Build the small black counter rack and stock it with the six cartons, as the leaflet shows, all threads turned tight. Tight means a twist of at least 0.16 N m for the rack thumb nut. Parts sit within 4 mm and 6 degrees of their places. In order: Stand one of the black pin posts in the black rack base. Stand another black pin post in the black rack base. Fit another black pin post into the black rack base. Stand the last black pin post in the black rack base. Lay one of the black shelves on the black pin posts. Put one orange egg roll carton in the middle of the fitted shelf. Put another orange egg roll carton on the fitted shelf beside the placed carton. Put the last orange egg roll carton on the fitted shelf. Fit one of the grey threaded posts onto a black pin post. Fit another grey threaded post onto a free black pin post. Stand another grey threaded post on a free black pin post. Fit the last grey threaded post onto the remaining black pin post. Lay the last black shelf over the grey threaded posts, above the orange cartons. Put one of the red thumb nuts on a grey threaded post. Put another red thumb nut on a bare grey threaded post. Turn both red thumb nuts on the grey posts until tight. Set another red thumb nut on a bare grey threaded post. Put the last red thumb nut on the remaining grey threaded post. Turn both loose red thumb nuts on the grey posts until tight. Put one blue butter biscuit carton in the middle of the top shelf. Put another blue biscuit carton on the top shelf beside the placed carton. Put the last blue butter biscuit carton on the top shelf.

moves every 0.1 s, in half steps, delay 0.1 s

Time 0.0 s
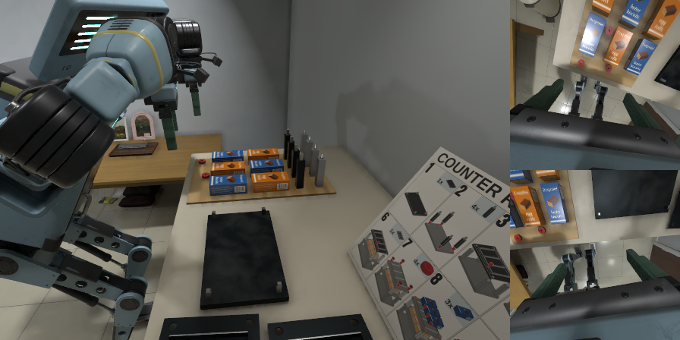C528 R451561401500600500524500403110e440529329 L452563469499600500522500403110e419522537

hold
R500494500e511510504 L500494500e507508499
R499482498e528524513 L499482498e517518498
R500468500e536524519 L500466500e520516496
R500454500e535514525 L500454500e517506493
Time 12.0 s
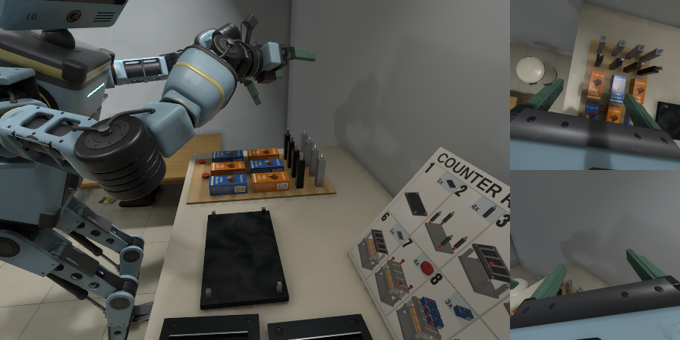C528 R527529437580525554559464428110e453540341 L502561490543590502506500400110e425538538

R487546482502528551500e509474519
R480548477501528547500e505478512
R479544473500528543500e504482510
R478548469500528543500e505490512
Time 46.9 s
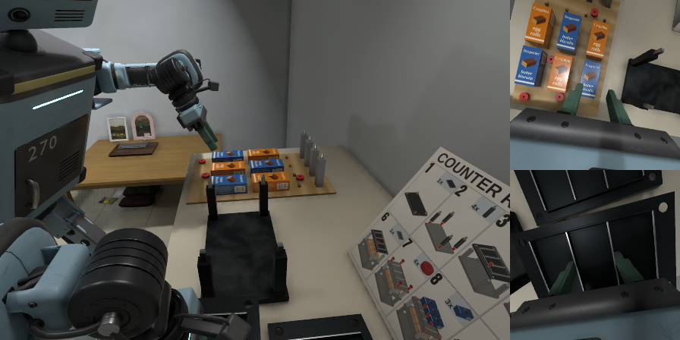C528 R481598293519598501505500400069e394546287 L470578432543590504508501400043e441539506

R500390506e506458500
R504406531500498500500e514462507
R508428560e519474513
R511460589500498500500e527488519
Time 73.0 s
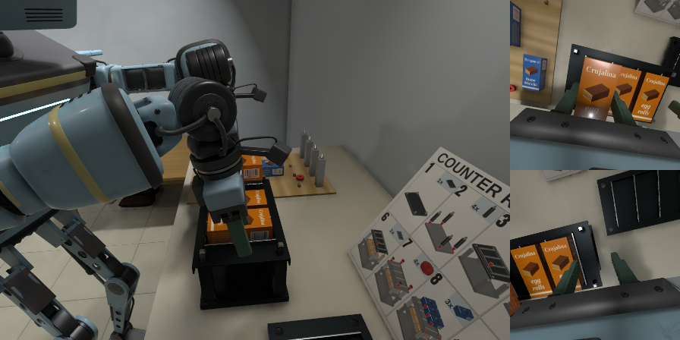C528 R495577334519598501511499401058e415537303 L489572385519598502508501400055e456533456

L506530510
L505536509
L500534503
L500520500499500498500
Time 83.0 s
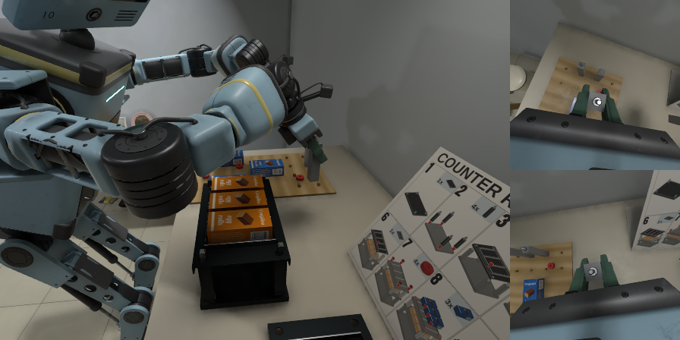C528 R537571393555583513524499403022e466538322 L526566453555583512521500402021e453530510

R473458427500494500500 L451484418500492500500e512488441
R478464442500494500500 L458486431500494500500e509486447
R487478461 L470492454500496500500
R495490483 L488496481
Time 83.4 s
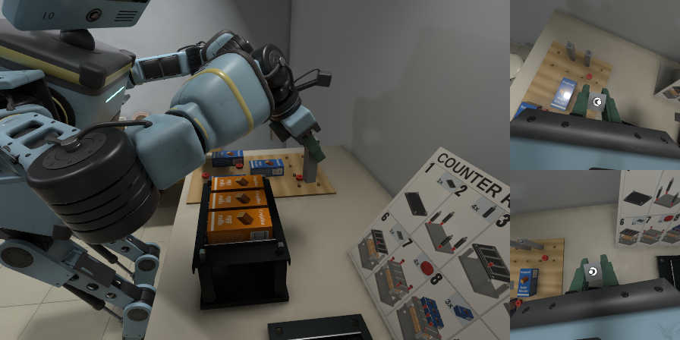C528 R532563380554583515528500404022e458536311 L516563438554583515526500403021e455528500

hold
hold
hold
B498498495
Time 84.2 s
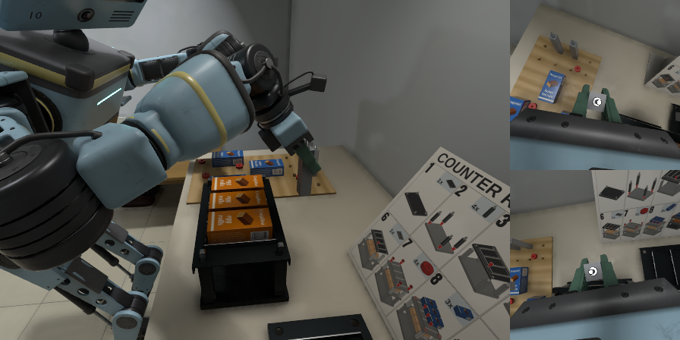C528 R523563357555583509518499402022e442536296 L513563417555583509516500401021e458528484

B484483459
B491490476
hold
hold
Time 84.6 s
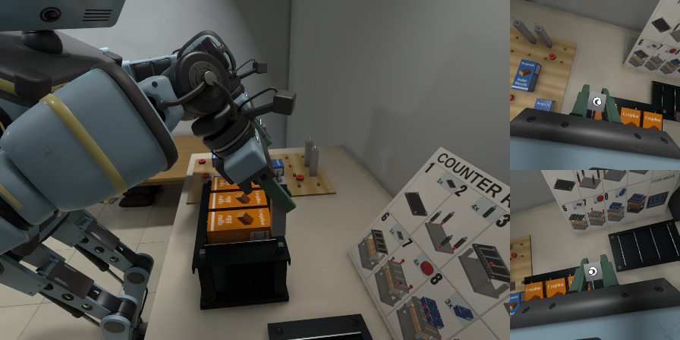C528 R513563338556583505510500400022e427536285 L507563398556583505508501400021e459528470

hold
hold
hold
hold
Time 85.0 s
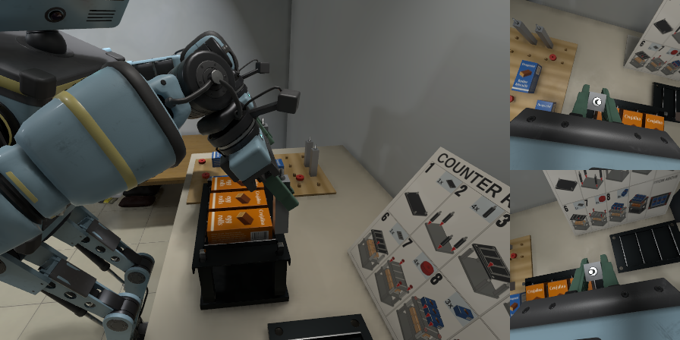C528 R514563340556583505510499401022e428536285 L508563399556583505508500400021e459528471

hold
hold
hold
hold
R501514502 L500514500
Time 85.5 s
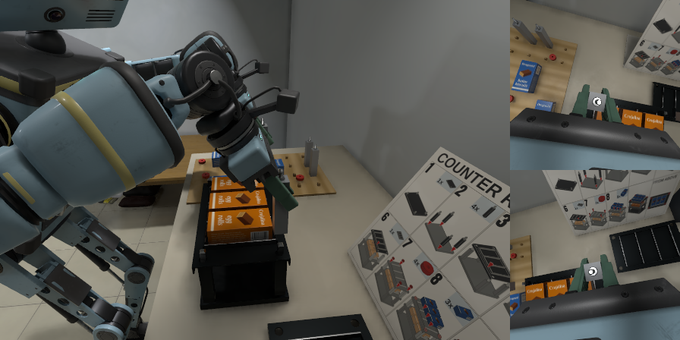C528 R514563340556583505510499401022e428536285 L508563399556583505508500400021e459528471

R503528503 L501528502
R504534505 L503532503
R503528503500498500500 L501526504500498500500
R501516502 L500516503
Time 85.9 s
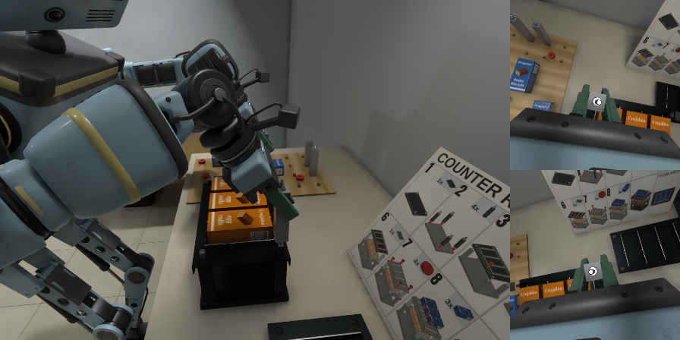C528 R514570340556583505511499401022e428538285 L508569400556583505509500400021e459531472

hold
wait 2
R498500501 L500502500
R498504501 L500506500
R498508501 L500508500
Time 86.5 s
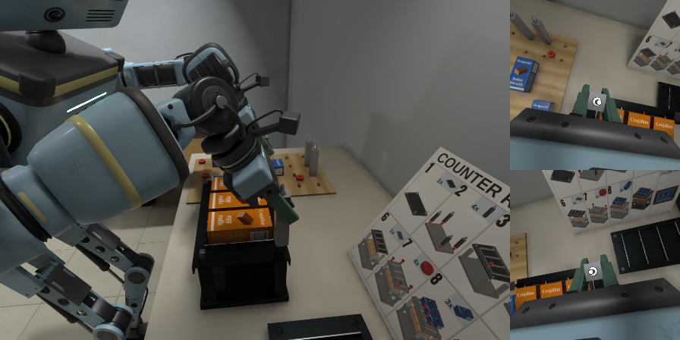C528 R514570341556583506511499401022e428539285 L508570400556583505509500400021e459532472

R501510502 L500510500
R500510500 L500510500
R500510500 L500510500
R500510500 L500510500
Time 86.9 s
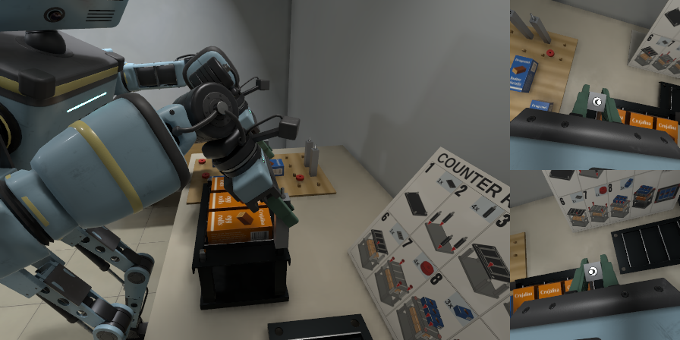C528 R514573341556583506511499401022e428540285 L508572400556583505509500400021e459533472

R500510500 L500510500
R500510500 L500510500
R500510500 L500510500
R500510500 L500510500
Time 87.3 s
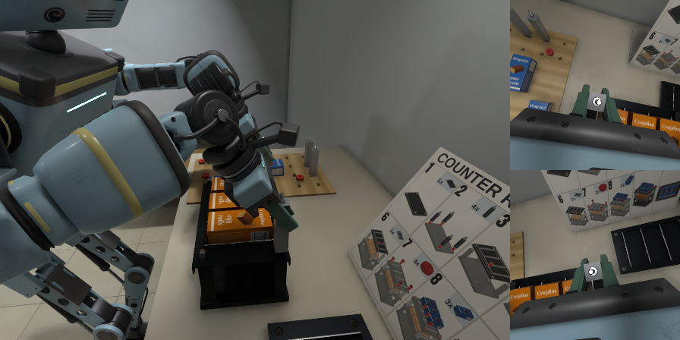C528 R514575341555583506511499401022e428541285 L508575400556583505509500400021e459535472

R500510500 L500510500
R500510500 L500510500
R500510500 L500510500
R500508500 L500508500
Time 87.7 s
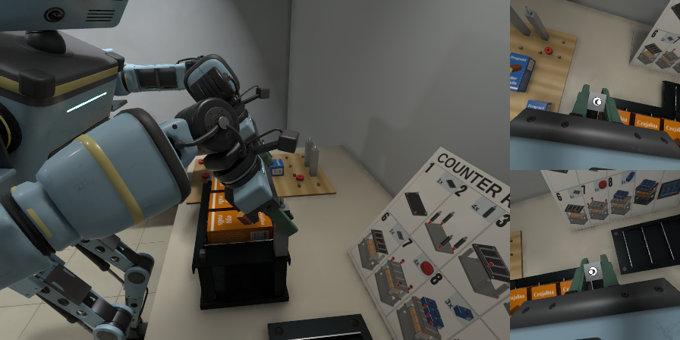C528 R514577341555583506511499401022e428542285 L508577400556583505509500400021e459536472

R500506500
hold
hold
R502500499500500500500 L502500499500500500500
hold
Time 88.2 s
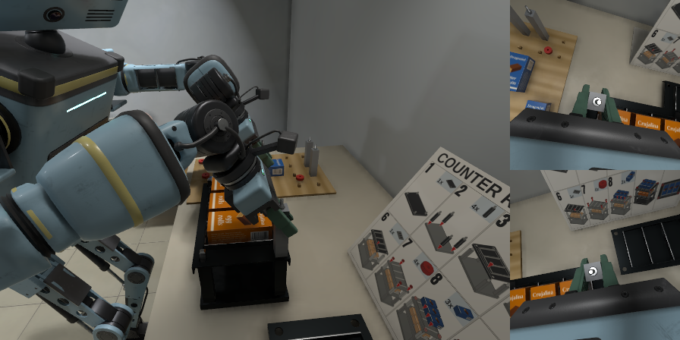C528 R514577341556583506511499401022e428542285 L508577400556583505509500400021e459536472

hold
hold
R500502500500500500519 L500500500500500500519
hold
hold
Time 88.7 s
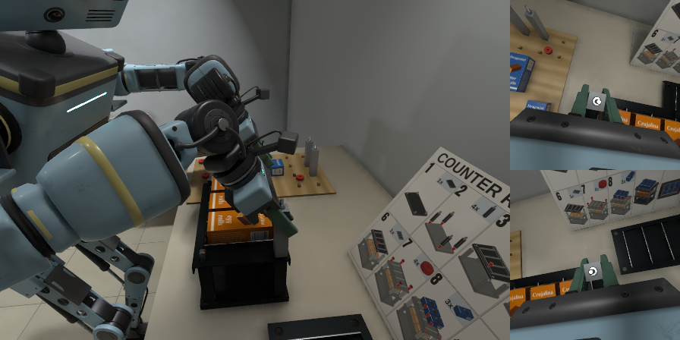C528 R514577341556583506511499401031e428542285 L508577400556583505509500400038e459536472

hold
R500492500 L500490500
R500478500 L500464500
R501462502 L501434502
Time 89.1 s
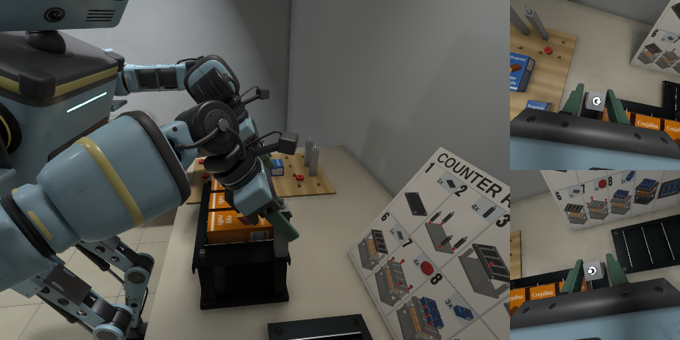C528 R514576341556583506511499401041e428541285 L508575400556583505509500400040e459534472

R500446503 L504412507
R501436502 L513418523
R503432500500502503500 L530456556501500502500e497474540
R514444501500504503500 L547496581e499494559
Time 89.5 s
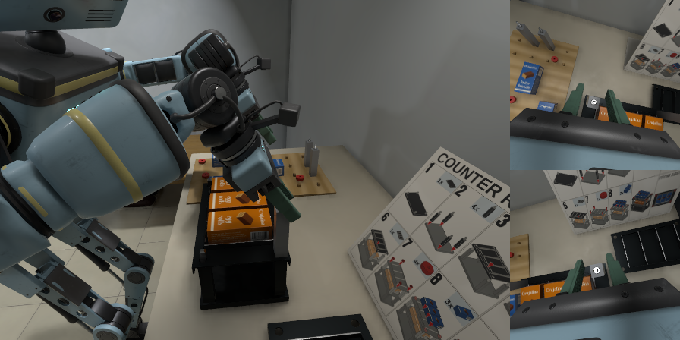C528 R514564341556583506511499401041e430536287 L511558404556583505509500400040e459527476

R539472505500510500500 L552522590e499514568
R558502505500514500500 L551534588e496524568
R561524505500516500500 L550538587e493526565
R561534502499516498500 L550536587e492524558
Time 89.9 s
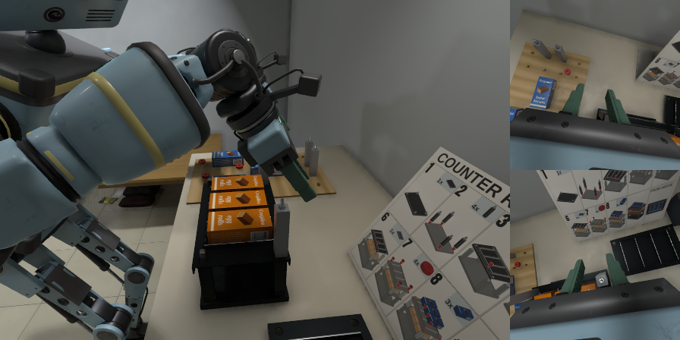C528 R524560342555584501503499400041e437535294 L522563423555583506509501400040e458531490

R559538504499516498500 L550536587e489524555
R559534504500516500500 L550534587e490520546
R561538505500516500500 L548538588e487522546
R558540505499516498500 L550536587e488520537
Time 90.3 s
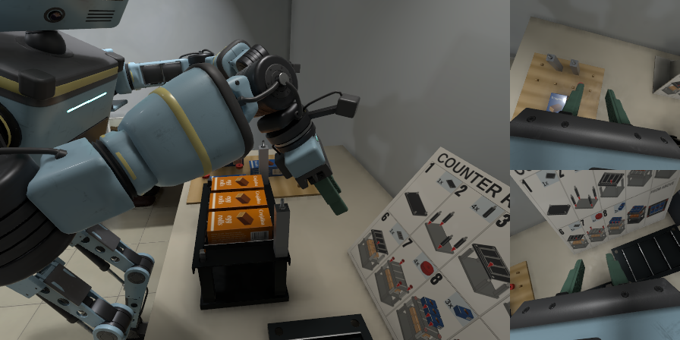C528 R537568342554584494490499400041e445537304 L533571442555583506509501400040e456536501

R554546503500514500500 L550538587e490520531
R548546503502512499500 L548534585
R540550503500510500500 L546538585
R534546502499508498500 L545532578
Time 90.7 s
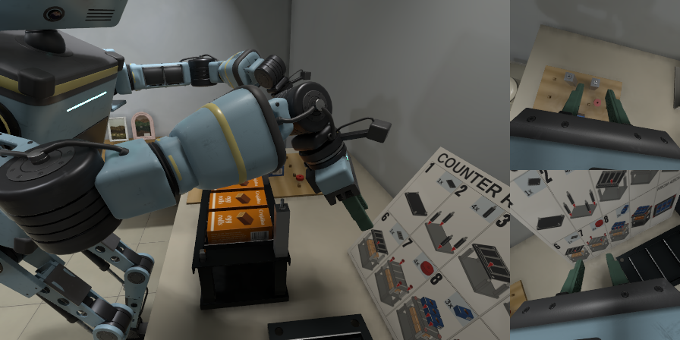C528 R548578343553584488480499402041e451541315 L544580462555583506509501400040e453540507

R525540502499508498500 L538528568
R518530500 L527518548
R508512501 L513508523503500500500
hold
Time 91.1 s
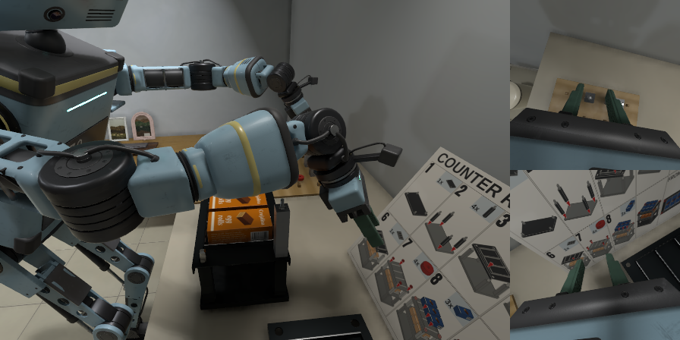C528 R554586344553583485476498403041e453543321 L552585475555583506509501400040e453543507

R500500500
hold
hold
hold
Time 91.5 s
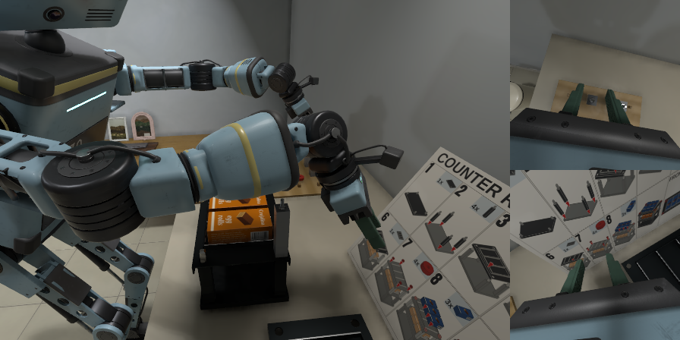C528 R554586344553583486476499403041e453543321 L552585475555583506509502400040e453543507

L500524497497500500512
L502550496496500498500
L502568499e497528500
L500570500e499524498
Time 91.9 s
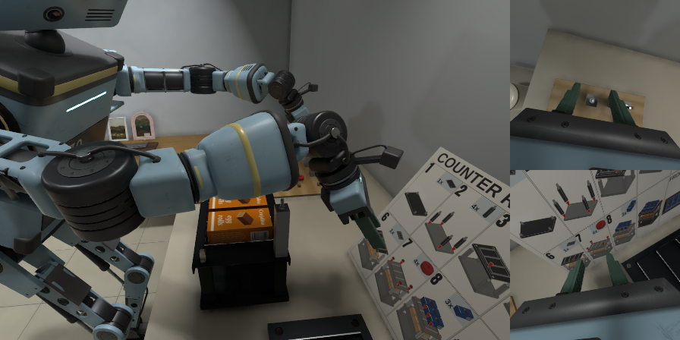C528 R554586344553583486476499403041e453543321 L552596474556583505509500400052e453547507

L499566498
L499552498
L500528500
hold
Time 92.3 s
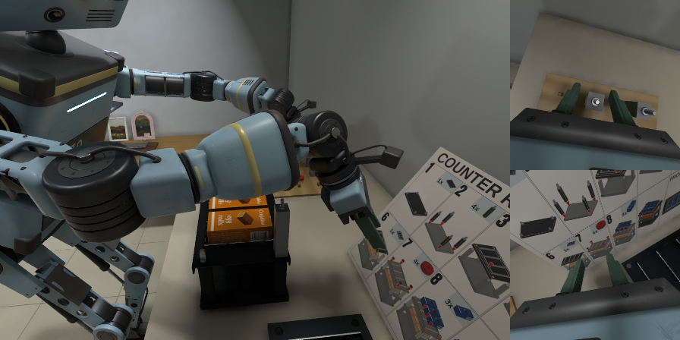C528 R554586344553583486476499403041e453544321 L552605474556583505509500400052e453552506

L500500500
hold
L500502500500500500460
L500502500500500500460
L500500500500500500460
L500500500500500500463
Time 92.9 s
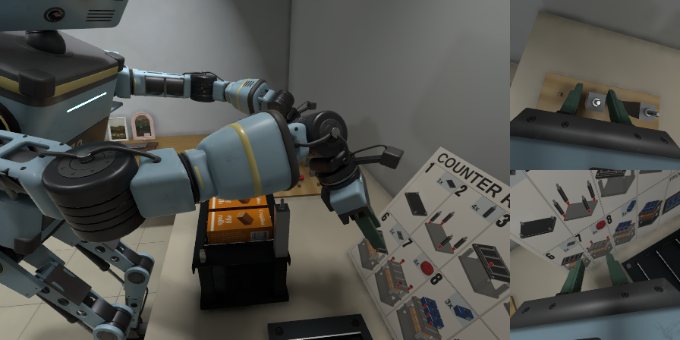C528 R554586344553583486476499403041e453544321 L552606474556583505509500400030e453552506

hold
hold
R500496500 L500494500
R500480500 L500470500
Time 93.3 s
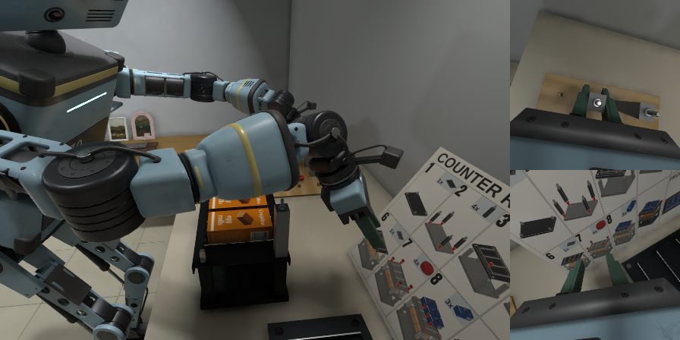C528 R554586344553583485476498403041e453543321 L552605474556583505509500400021e453552506

R500460500e500474500 L500438500
R498444501 L498414501
R497438500 L500402500
R498434501 L500398500
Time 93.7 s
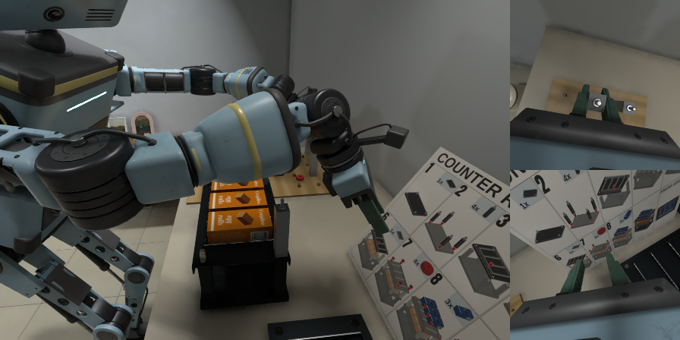C528 R553573344553583485476498403041e454537321 L552585474556583505509500400021e453544508

R500428500 L500398500
R500426500 L500398500e506446492
R499428498 L500398500e504442489
R499432498 L499398498
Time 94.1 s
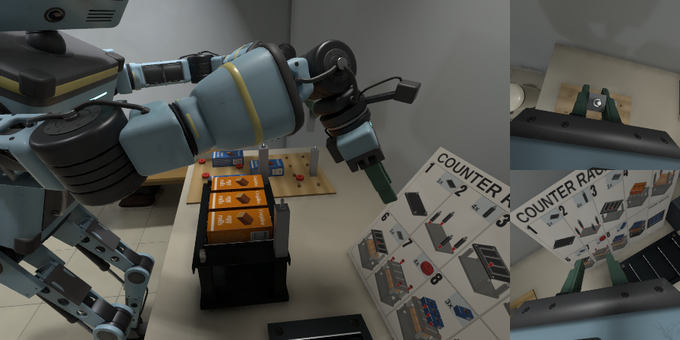C528 R553559343553583485476498403041e454530324 L552566474556583505509500400021e454533506

R500436500 L500402500
R500450500 L500418500
R500460500 L500436500
R500478500 L500464500
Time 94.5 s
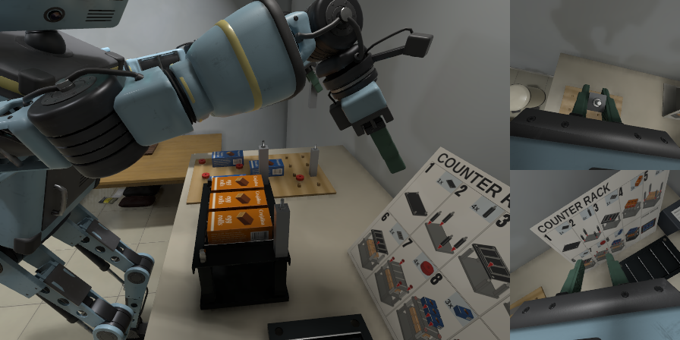C528 R553547344553583485476498403041e454523327 L552547474556583505509500400021e454524502

R502494499
hold
hold
hold
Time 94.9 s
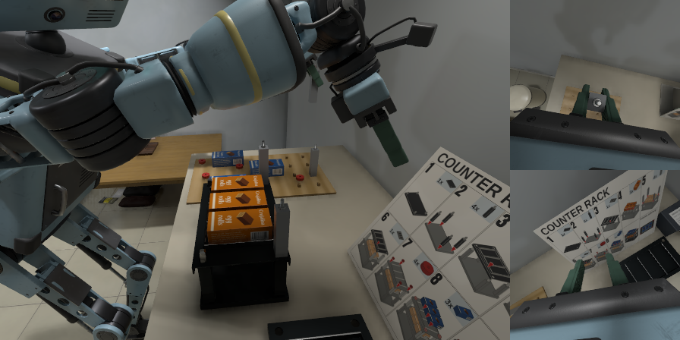C528 R554546343553583485476498403041e454523328 L552546474556583505509500400021e454523501

B500503503
B499508509
B498514516
R498498507500500500500 B498520522
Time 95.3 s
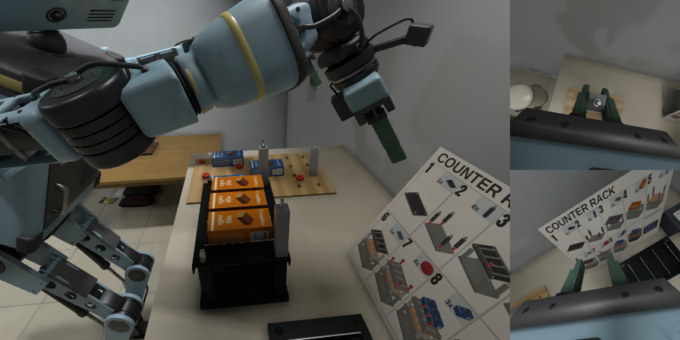C528 R555546351554583487478499402041e456523334 L550546482556583507511500401021e451523507

B497525527
B497528531
B496531535
B496533538
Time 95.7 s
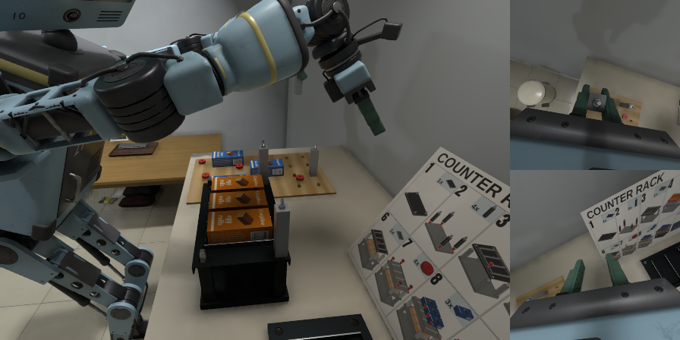C528 R559546387555583493489499401041e462523355 L540546516555583513522500402021e440523527

B495534539
B495535539
B496534538
B496532536
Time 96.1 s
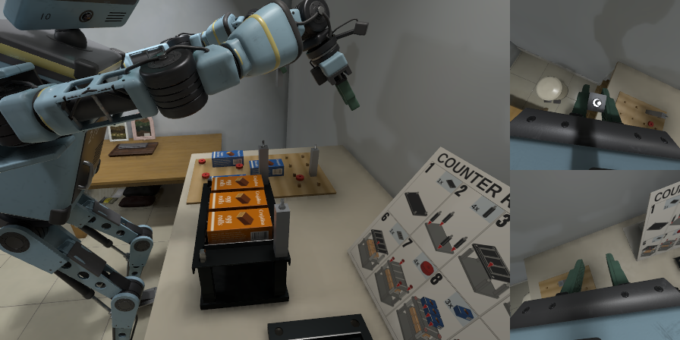C528 R558546422555583499500499400041e466523383 L525546549553583518532500405021e424523552

B496529533
B497526529
B498522525
B498517519
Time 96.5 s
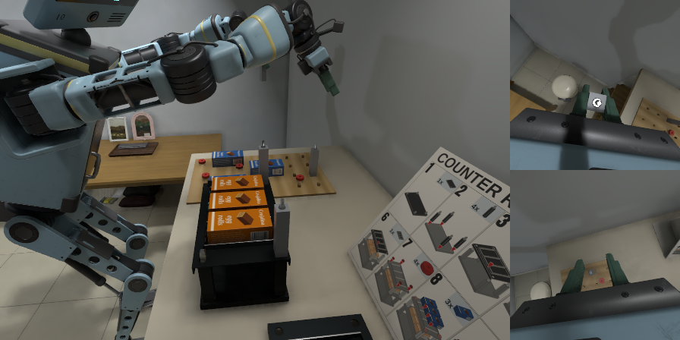C528 R555546452555583504509498400041e466523405 L510546575551583523541500409021e409523569

B498511513
B499505506
hold
hold
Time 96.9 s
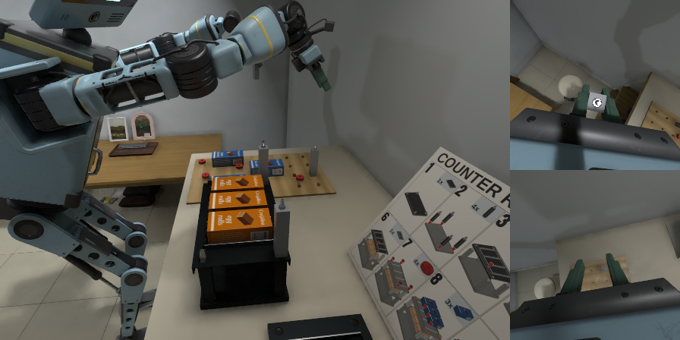C528 R553546460555583505511498401041e466523410 L506546582551583524543500410021e405523573

hold
hold
hold
hold
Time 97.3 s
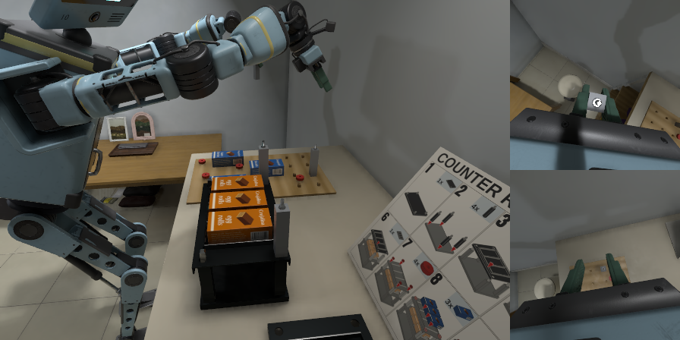C528 R553546460555583505511499401041e466523410 L506546582551583524543500410021e405523573

hold
R500514500 L494508468
R500526500 L489516436500498500500
R500536497 L484522413
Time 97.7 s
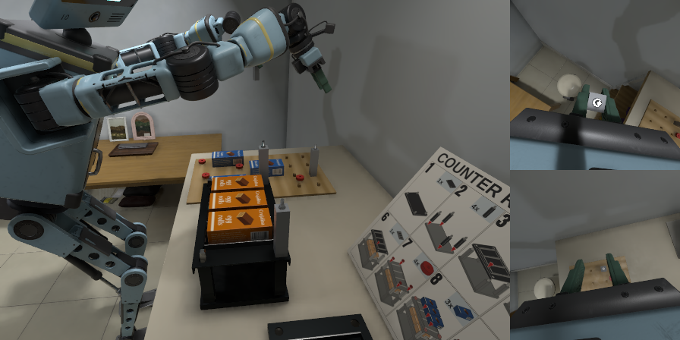C528 R553549460555583505511499401041e467525409 L505547575551583525544500410021e404524574

R502542496 L484524400500498500500
R500548497 L483526395500496500500e509504489
R499550498 L481526397
R500552497 L481524397498498501500
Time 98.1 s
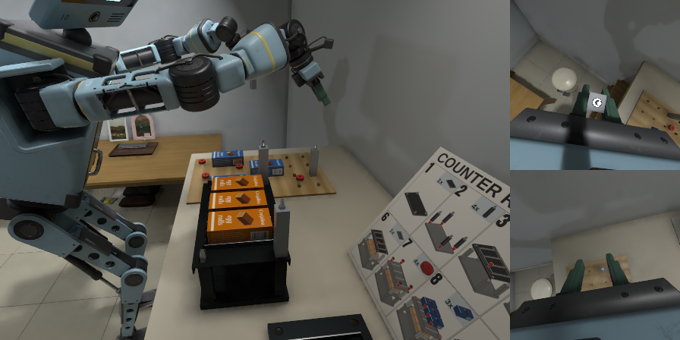C528 R553559459555583505511499401041e467531406 L501553552550582526546500411021e406526572

R500552497502500499500 L481526397
R500554497 L483526395500498500500
R500552497 L483524395500496500500e528502456
R499550498 L483524395e530498449
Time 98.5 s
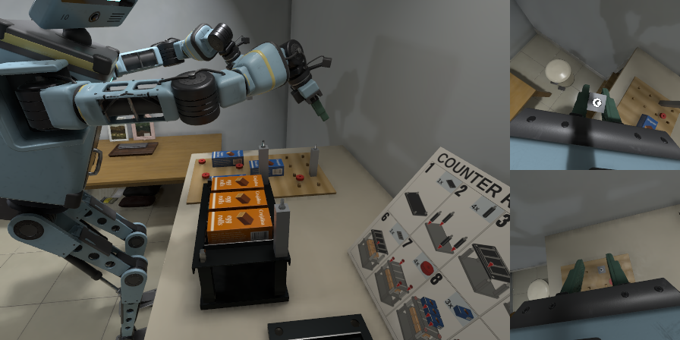C528 R553571459555583506511499401041e468537403 L496559529550583527548500412021e412528564

R499548498 L482524398501498502500
R500546497500502500500 L481526400
R500540497 L482526401498498501500
R499534498 L486522414
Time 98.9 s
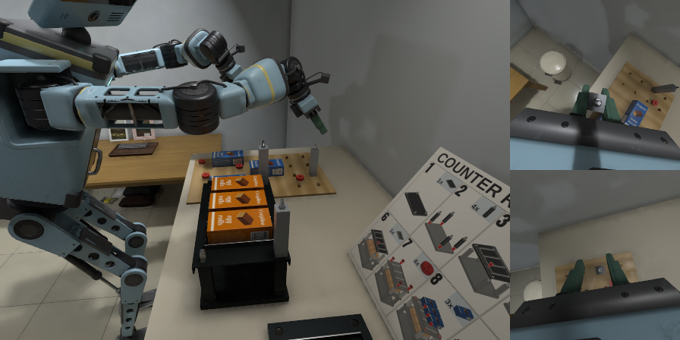C528 R553581458556583505510499401041e468542401 L492564507548583528549501413021e418530551

R500526500 L489516433500498500500
R500516500 L492508464
hold
hold
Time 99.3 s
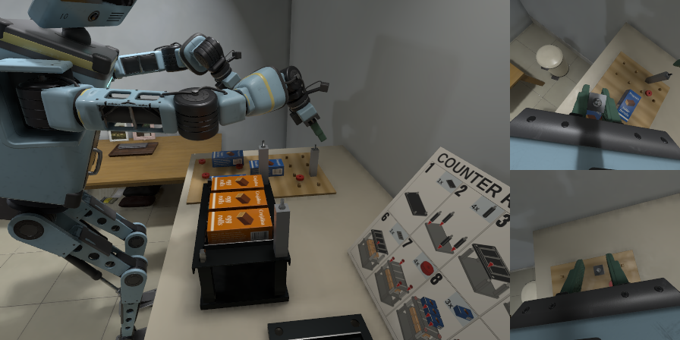C528 R553585458556583505511499401041e467544401 L490566497548583529550501413021e421531545

hold
R500524500500500500512e500506497
R499552498e500518497 Le500492500
R500570500e497530500
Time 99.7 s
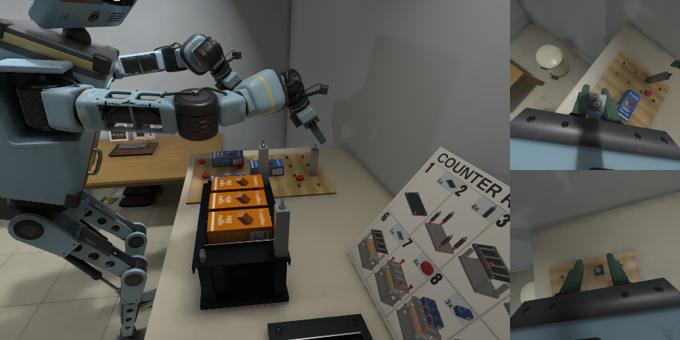C528 R553590458555583505510499401053e467546401 L490567498548583528550501413021e420531545

R501570502
R500568500
R500554500
R499532498
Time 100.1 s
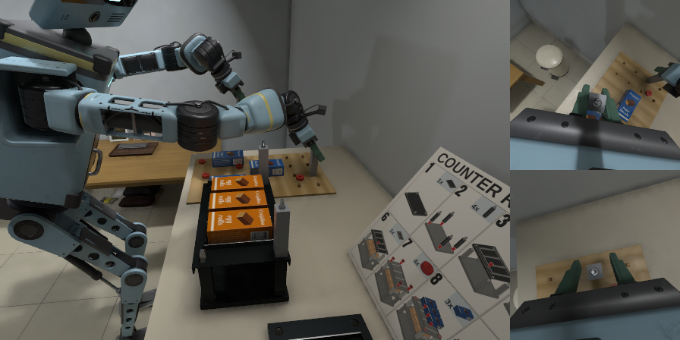C528 R553605458555583505511499401053e466553402 L490566498548583528550501413021e420530545

hold
hold
hold
R500500500500500500460
R500500500500500500460
